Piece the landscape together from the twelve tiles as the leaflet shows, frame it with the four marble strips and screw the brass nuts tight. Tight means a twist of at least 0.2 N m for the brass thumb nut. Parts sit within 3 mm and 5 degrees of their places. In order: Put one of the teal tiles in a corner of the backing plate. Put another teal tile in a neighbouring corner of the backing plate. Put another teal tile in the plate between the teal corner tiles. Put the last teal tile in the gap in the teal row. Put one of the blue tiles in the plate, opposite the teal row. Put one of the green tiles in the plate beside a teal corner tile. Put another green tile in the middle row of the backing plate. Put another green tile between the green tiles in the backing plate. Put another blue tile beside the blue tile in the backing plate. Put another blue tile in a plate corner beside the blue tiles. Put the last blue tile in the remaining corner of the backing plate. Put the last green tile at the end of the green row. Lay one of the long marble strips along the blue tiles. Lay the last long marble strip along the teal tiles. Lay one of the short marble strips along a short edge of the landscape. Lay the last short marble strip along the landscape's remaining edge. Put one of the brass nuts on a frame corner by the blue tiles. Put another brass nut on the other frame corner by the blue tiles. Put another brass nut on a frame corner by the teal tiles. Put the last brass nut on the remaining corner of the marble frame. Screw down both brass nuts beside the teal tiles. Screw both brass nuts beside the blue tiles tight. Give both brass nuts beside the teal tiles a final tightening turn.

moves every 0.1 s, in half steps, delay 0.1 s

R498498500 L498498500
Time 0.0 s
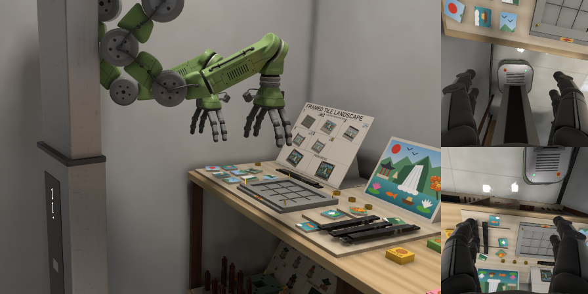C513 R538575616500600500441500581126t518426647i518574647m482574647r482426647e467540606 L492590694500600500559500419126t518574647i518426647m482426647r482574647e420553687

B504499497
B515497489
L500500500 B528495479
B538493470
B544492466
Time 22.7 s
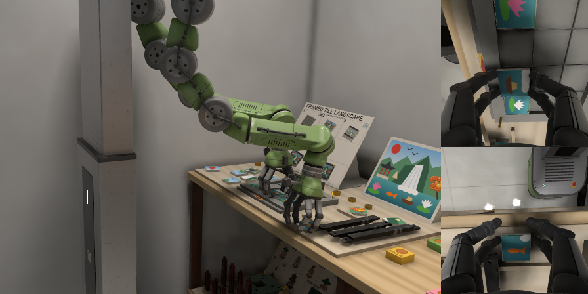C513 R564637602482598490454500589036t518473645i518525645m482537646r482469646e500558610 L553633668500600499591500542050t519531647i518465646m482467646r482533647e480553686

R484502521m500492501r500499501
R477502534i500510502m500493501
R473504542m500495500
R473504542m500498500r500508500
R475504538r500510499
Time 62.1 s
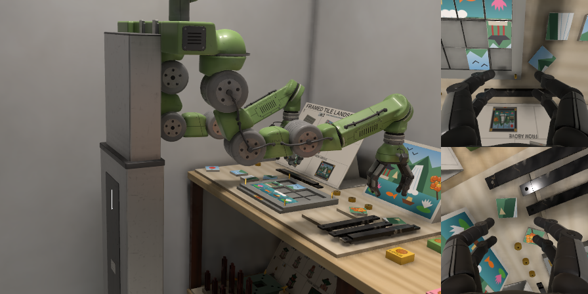C513 R634617627500600500401500488066t519459647i518541647m482541647r482459647e562575609 L568617719500600500453500588066t519541647i518459647m482459647r482541647e499582696

R498534500e504536502 L496534500e502538502
R496530500e504534502 L498532500e502534502
R496524500e504528502 L498526500e504528502
R498514500e504520502 L498516500e504520502
R498506500e506510502 Le504510500
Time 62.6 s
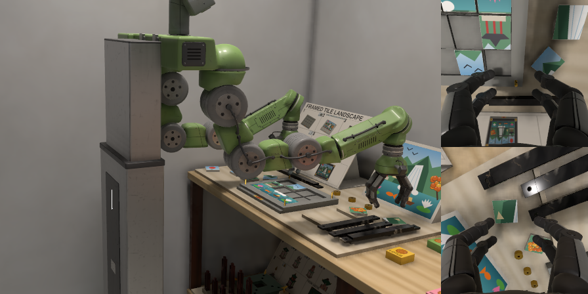C513 R634626627500600500401500488066t519459647i518541647m482541647r482459647e562584609 L568626718500600500453500588066t519541647i518459647m482459647r482541647e499591696

Re504502502
hold
hold
hold
R496498502 L498498502
R496490502e502492502 L498492500e502492502
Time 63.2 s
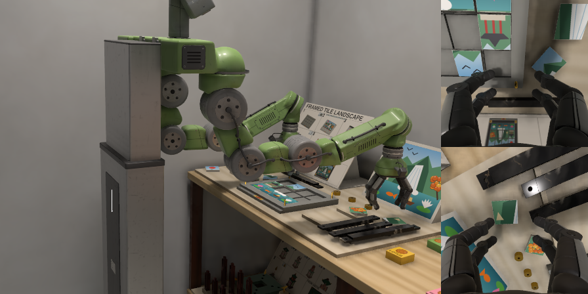C513 R635627627500600500401500488066t519459647i518541647m482541647r482459647e562585609 L568627718500600500453500588066t519541647i518459647m482459647r482541647e499592696

R498482500e504482500 L496482500e500484500
R498472498e504472500 L496472500e500474500
R496464500e504466500 L498464500e502466502
R496454500e504458502 L498456500e502458502
R498448500e504452502 L498450500e502452502
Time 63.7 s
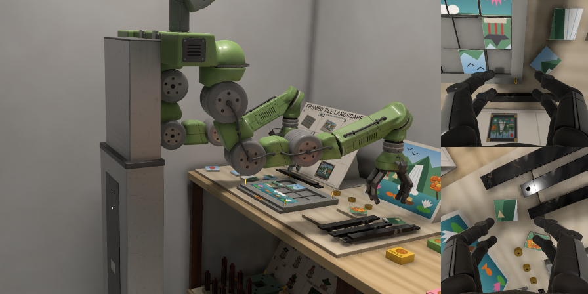C513 R634621627500600500401500488066t519459647i518541647m482541647r482459647e562579609 L568621718500600500453500588066t519541647i518459647m482459647r482541647e499586696

R498444500e504446502 L498444502e502448502
R498448500e504450502 L498446500e502450502
R496450500e504452502 L496450500e502454500
R496454500e504454500 L496454500e502456500
R498454500e504456502 L498456500e502458502
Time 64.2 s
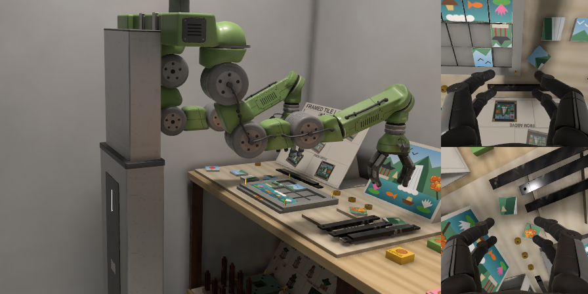C513 R634608627500600500401500488066t519459647i518541647m482541647r482459647e562566609 L568608719500600500453500588066t519541647i518459647m482459647r482541647e499573696

R498458500e504460502 L498458500e502460502
R498456500e504458502 L498458500e502460502
R496458500e502458502 L498458500e502460502
R496456500e502456502 L496456500e502458502
R496454500e504456502 L496454500e502456502
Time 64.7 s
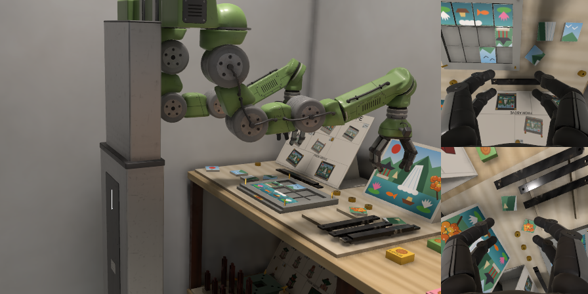C513 R635596627500600500401500488066t519459647i518541647m482541647r482459647e562555609 L568596719500600500453500588066t519541647i518459647m482459647r482541647e499561696

R498454500e504456502 L498456500e502458502
R498458500e504458502 L498458500e504460502
R498460500e504460502 L498458500e502462502
R496460500e504462502 L498460500e502464502
R496460500e504462502 L496460500e502464502
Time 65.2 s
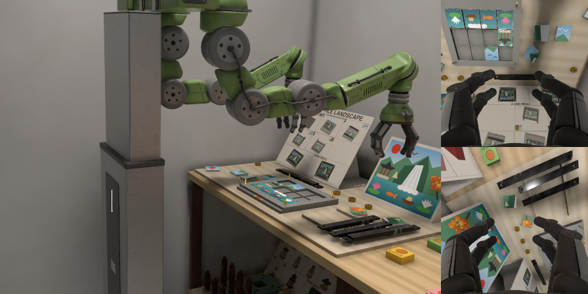C513 R635585627500600500401500488066t519459647i518541647m482541647r482459647e562543609 L568585719500600500453500588066t519541647i518459647m482459647r482541647e499550696

R496458500e504460502 L496460500e502462502
R496458500e504460502 L496460500e502462502
R496460500e504462502 L498462500e504464502
R498464502e504464502 L498464502e504466502
R498464502e504464502 L498464502e502466502
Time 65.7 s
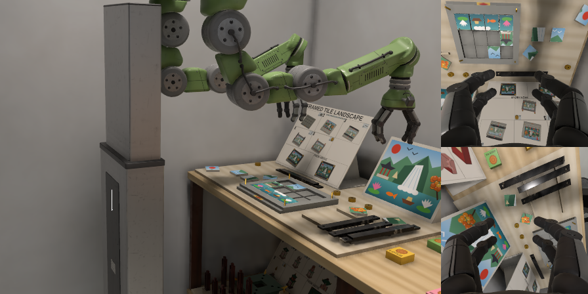C513 R634574627500600500401500488066t519459647i518541647m482541647r482459647e562533609 L568575718500600500453500588066t519541647i518459647m482459647r482541647e499540696

R498462500e504462502 L496462500e502464502
R496460500e504462500 L496462500e502464500
R496464500e504466500 L496464500e502468500
R496472500e502470500 L498472500e502472500
R496482500e502478500 L498482500e502482500
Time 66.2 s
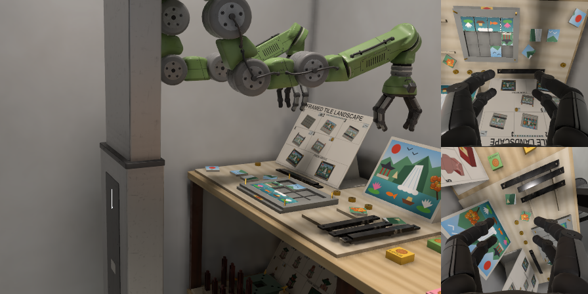C513 R635565627500600500401500488066t519459647i518541647m482541647r482459647e562524609 L568565719500600500453500588066t519541647i518459647m482459647r482541647e499530696

Re502490500 Le502492500
hold
hold
R498496500
hold
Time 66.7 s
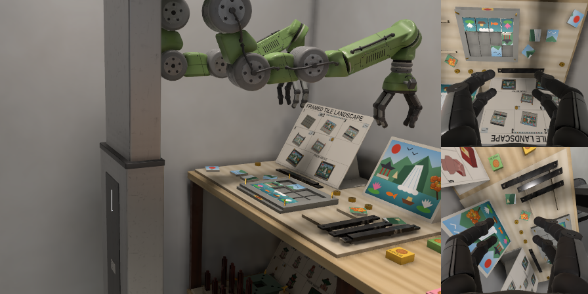C513 R634563627500600500401500488066t519459647i518541647m482541647r482459647e562521609 L568563719500600500453500588066t519541647i518459647m482459647r482541647e499528696

hold
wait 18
R496500500 L496500500
R496510500e504510502 L496510500e504512502
R496524500e504526502 L498524500e504526502
R498538500e504538502 L498538500e504540502
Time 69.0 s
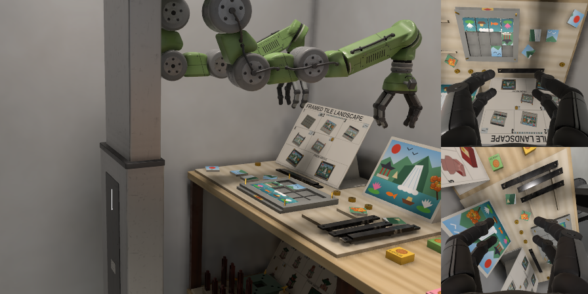C513 R634564627500600500401500488066t519459647i518541647m482541647r482459647e562522609 L568564719500600500453500588066t519541647i518459647m482459647r482541647e499529696

R498548500e504546502 L498548500e504550502
R498554500e502552500 L498556500e502554502
R498550500e502550502 L498552500e502550502
R496544500e504546502 L496546500e502548502
R496542500e504546502 L496542500e504546502
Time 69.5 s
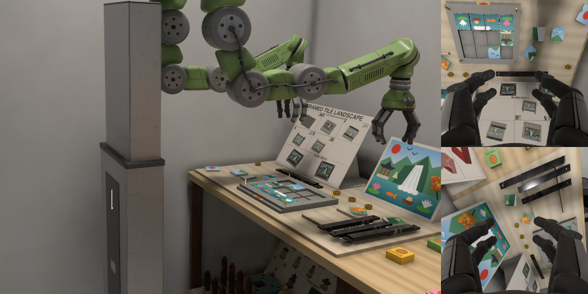C513 R635577627500600500401500488066t519459647i518541647m482541647r482459647e562534609 L568577719499600500453500588066t519541647i518459647m482459647r482541647e499541696

R496544500e504546502 L496544502e504546502
R498542500e504544502 L498542502e504544502
R498540500e504542502 L498542500e504544502
R498532500e504538502 L496534500e504536500
R496520500e504528502 L496522500e504526502
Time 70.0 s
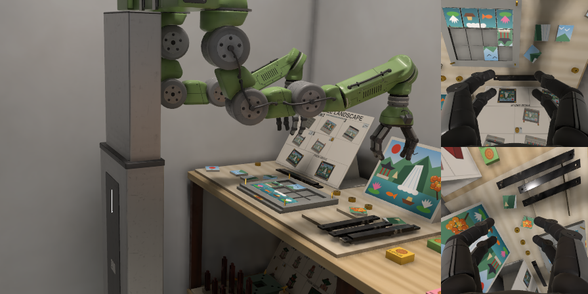C513 R635589627500600500401500488066t519459647i518541647m482541647r482459647e562546609 L568589719500600500453500588066t519541647i518459647m482459647r482541647e499554696

Re502512502
hold
Re504500502 Le504500502
hold
R498500500
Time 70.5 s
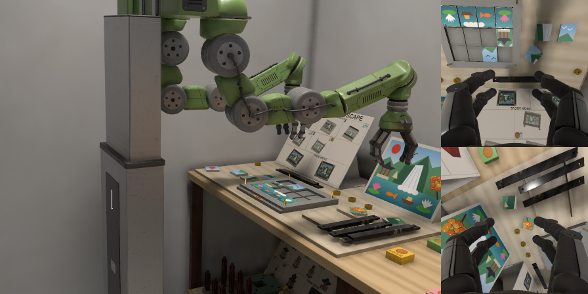C513 R634592627500600500401500488066t519459647i518541647m482541647r482459647e562550609 L568592719500600500453500588066t519541647i518459647m482459647r482541647e499557696

L492504501
L471520508
L449540514
L426560520500498500500
L414574525
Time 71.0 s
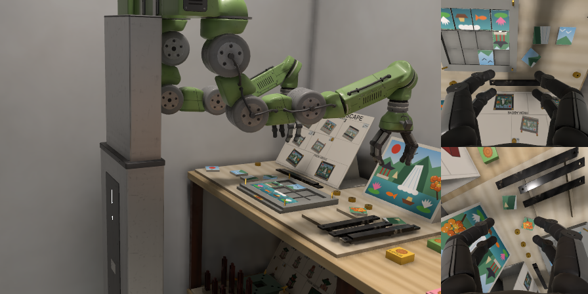C513 R635592627500600500401500488066t519459647i518541647m482541647r482459647e562550609 L563597720500600500453500588066t519541647i518459647m482459647r482541647e494561695

L408578527500498500500
L412578527500498500500
L416576524
L428570521500498502500
L451558512
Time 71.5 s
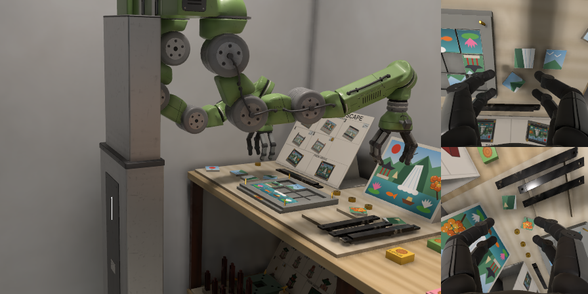C513 R634592627500600500401500488066t519459647i518541647m482541647r482459647e562550609 L540617727501600500452500588066t519541647i518459647m482459647r482541647e475578691

L473542506
L490520503
hold
hold
L498516498
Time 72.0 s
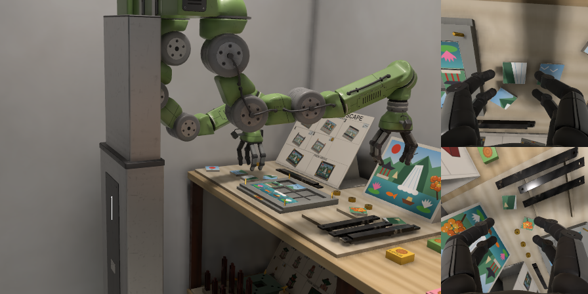C513 R634592627500600500401500488066t519459647i518541647m482541647r482459647e562550609 L533626729500600500451500587066t519541647i518459647m482459647r482541647e470583689

L496534500
L498544500500502498500
L498546500
L498538500
L498526500
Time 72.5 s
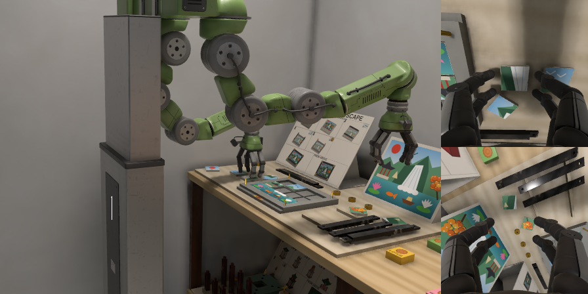C513 R634592627500600500401500488066t519459647i518541647m482541647r482459647e562550609 L533635729500600500452500588066t519541647i518459647m482459647r482541647e468587688

L498512500
hold
L498502500500500500500
hold
Rt500502500i500498500m500498500r500502500 Lt500497500i500503500m500503500r500497500
Rt500504500i500494500m500494500r500506500 Lt500492500i500509500m500508500r500492500
Rt500502500i500498500m500498500r500502500 Lt500488500i500512500m500512500r500488500
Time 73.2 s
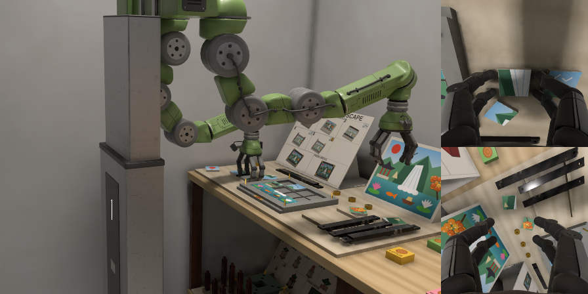C513 R634592627500600500401500488065t519459647i518541647m482541647r482459647e562550609 L533638729500600500451500587065t519540647i518459646m482459647r482541647e468588688

Lt500495500i500512500m500510500r500488500
Lt500501500i500505500m500499500r500495500
Ri500501500 Lt500497499i500502499m500502499r500498499
Lt500492498i500507498m500508498r500493498
Lt500489498i500513498m500514498r500487498
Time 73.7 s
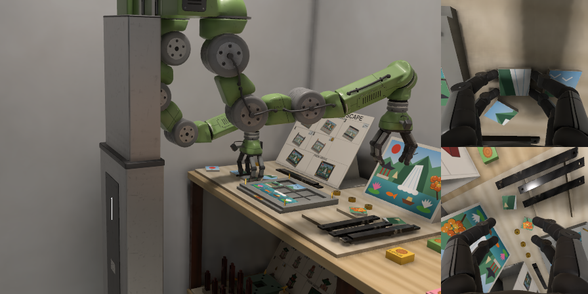C513 R634592627500600500401500488061t519461647i518538647m482538647r482462647e562550609 L533638729500600500451500587053t519534647i518465647m482466647r482535647e468588688

R500498498 L496500498t500489498i500515497m500516497r500485497
R513504487500498500500 L496482498
R524514476 L498460496r500487497
R524544476500498500500 L509436485
R515576483 L521426465
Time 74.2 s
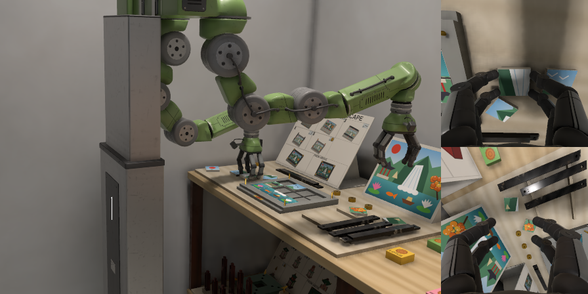C513 R637594625500600500401500487061t519461647i518538647m482539647r482462647e564550608 L533634729500600500451500587050t519532646i518466646m482467646r482533646e468587688

R507594490500498498500 L537442439
R500598498 L551468416
R496592500 L558488404500502500500
R496578502 L560496404
R498558502 L560498402
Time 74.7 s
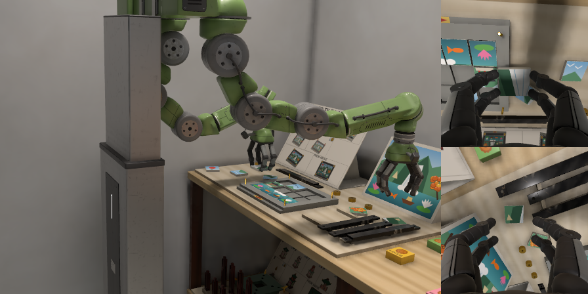C513 R640617622499600500401499486061t519461647i518538647m482539647r482462647e565561607 L544623712500600501452499588050t519532646i518466646m482467646r482533646e474583687

R498540502 L560498402
R498518500 L558498404
L558502404
R496498500 L553510410498502498500
L546520423
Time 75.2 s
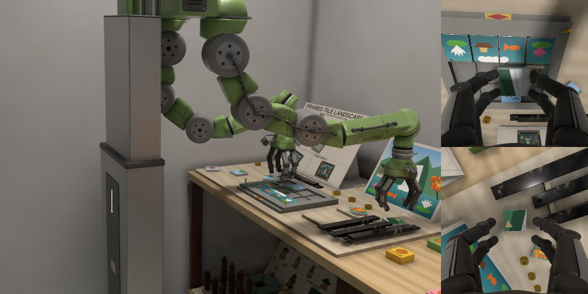C513 R640626623500600500401500486061t519461647i518538647m482539647r482462647e564565607 L560623686500600501452499588050t519532646i518466646m482467646r482533646e486583683

L528530454
L509532483
L500520496
L498506500
hold
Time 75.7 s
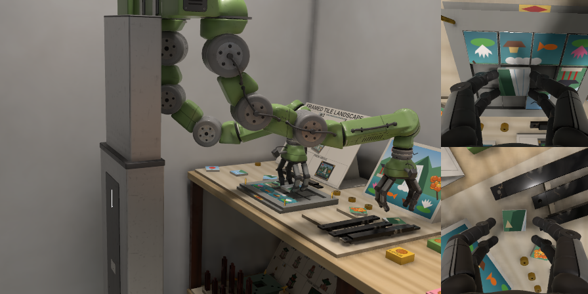C513 R640626622500600500401500486061t519461647i518538647m482539647r482462647e564566607 L567630675500600501453499588050t519532646i518466646m482467646r482533646e492585680

hold
R498514500 L500510502498502500500
R498532500 L502522504
R498544502500500502500 L500524506498502500500
R498544502 L498518504
